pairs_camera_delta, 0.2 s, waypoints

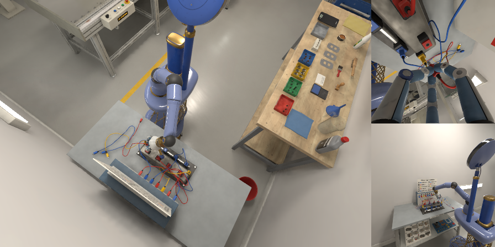R -245 141 1141, -61 19 77, -79 -21 -58, 5, tips 0 -7 144, 12 3 146, -12 3 146. Base. Camera 1315, 7 -38 -92

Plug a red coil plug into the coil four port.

position x=-5 y=+25 z=+16 rotation rx=-2.5 ry=-4.5 rz=+2.2 thumb thumb_x=+0 thumb_y=+11 thumb_z=-7 index index_x=-24 index_y=-10 index_z=-16 middle middle_x=+23 middle_y=-10 middle_z=-15 | base forward=+0 left=+0 turn_left=+0.0
